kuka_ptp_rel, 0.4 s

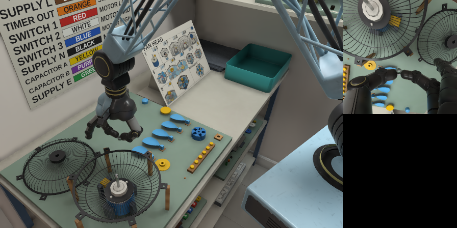R joints -45 34 -18 112 18 33 -18, 600 320 156, 5 3 -100, 84 54 6, 7, tips 0 -18 158, 30 94 176, 0 12 161, -30 95 176. Torso joints 596. Base. Camera -1 584 763, 61 -49 -63, -61 -79 2

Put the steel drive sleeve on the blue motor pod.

PTP_REL {A1 -13.83, A2 -4.23, A3 -5.62, A4 4.84, A5 0.32, A6 0.66, A7 22.60}
GRIP(0.0)
